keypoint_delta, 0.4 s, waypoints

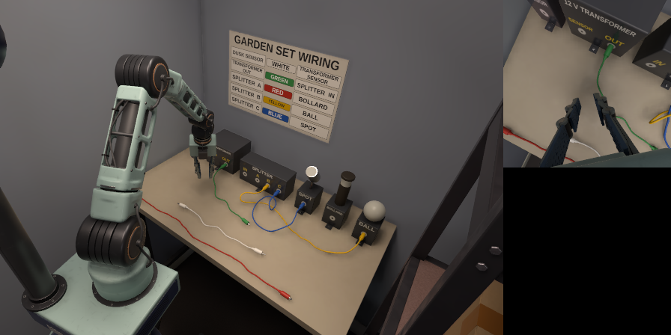R -143 773 968, -1 98 18, 99 0 10, 32. Base. Camera 857, 3 60 80, 100 -6 0

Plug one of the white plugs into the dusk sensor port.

R483504447482498480467499524 B500500500
